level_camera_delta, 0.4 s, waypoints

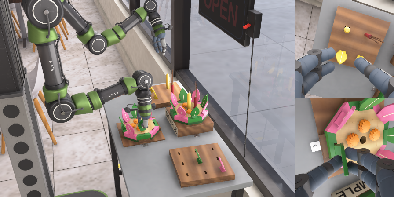R -54 875 1303, -11 90 42, -22 -44 87, 0, tips 0 -10 144, 12 7 146, -12 7 146. L 46 722 1760, 9 99 7, 44 2 -90, 28, tips 0 23 146, 12 -22 147, -12 -22 147. Base. Camera 986, -2 50 87, 100 4 0

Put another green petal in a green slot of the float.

R502509500500501501501t500509496i500493497m500493497 L500500500500500500501t500500500i500500499m500500499 B500500500
